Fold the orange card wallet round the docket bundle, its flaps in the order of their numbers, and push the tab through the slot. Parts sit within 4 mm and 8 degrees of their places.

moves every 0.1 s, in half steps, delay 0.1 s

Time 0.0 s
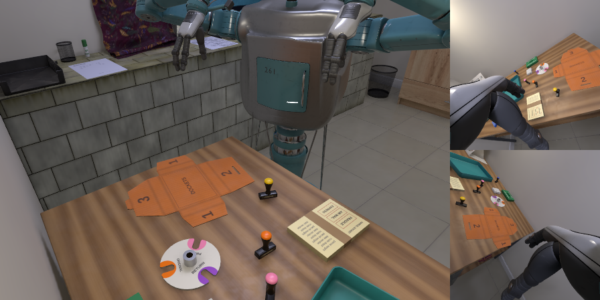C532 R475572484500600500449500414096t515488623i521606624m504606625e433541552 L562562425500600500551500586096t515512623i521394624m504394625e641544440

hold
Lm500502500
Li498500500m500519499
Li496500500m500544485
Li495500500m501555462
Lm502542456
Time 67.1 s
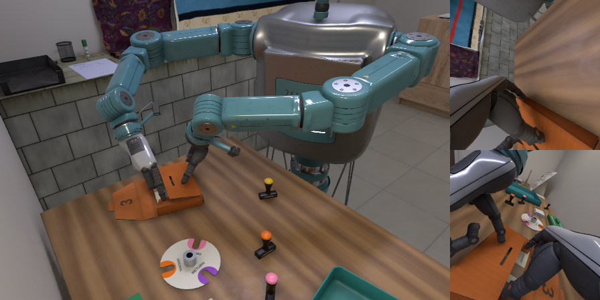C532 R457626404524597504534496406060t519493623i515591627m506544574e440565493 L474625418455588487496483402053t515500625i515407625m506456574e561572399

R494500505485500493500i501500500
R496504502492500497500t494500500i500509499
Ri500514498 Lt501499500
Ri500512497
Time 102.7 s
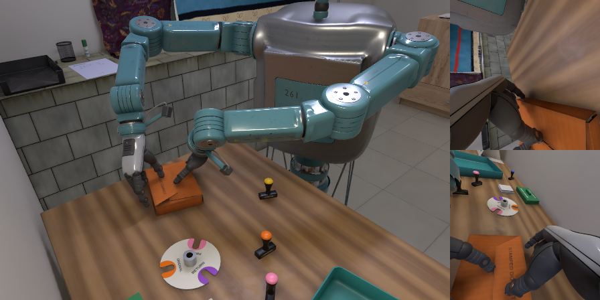C532 R454626401531595509476517404056t515498624i515594625m506543574e442555489 L472627419440580502474483405052t513498624i515406625m506456574e561576400

R500498500
Rt498499500 Lt504500500
Rt497496499
Rt496496499 Lt504500501
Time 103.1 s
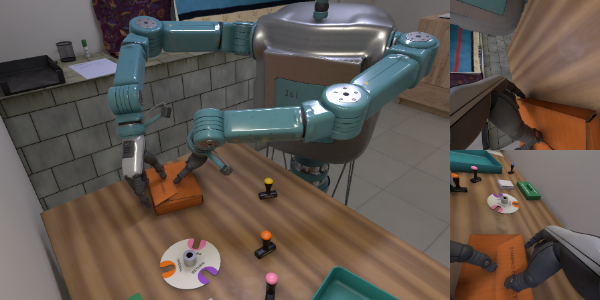C532 R454626402532594514475523406050t519504625i515594625m506543574e442554487 L472627419440580502474483405052t513498624i515406625m506456574e561576400

Lt505500501
R498494499497500500500 L500498500502500497500
R497484498494500501500 L504488501504500495500t505500500
R496470505486496505500t500499500 L505470496510490490500t505500500
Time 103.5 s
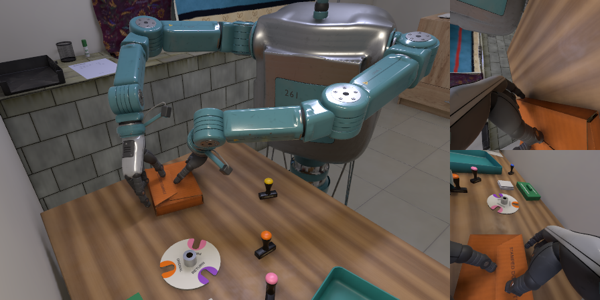C532 R454625402532594513475522406054t515500624i515594625m506543574e442554488 L472626419440580503473483405052t514499625i515406625m506456574e560576401

R496454518476490512500 L503450490521472483500t503501500
R497444533466486517500 L500436474530458478500t498501500
R495442549464484517500e489492603 L498432458534450476500
R497456543470488512500 L495446458529458482500
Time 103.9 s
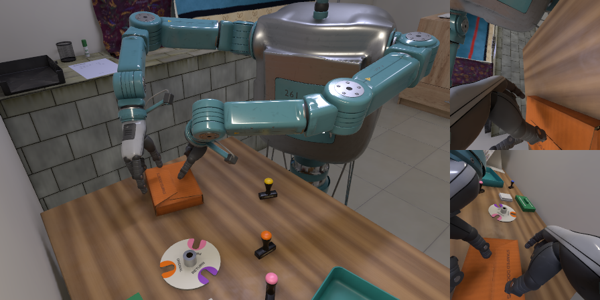C532 R453616405524597499480504402054t515500624i515594625m506543574e440552499 L473617416449586504490499401053t518500625i515406625m506456574e561572399

R498478522 L497474478515480491500t498500500
R499496504497498500500 L499496494
L500502500500500500500
hold
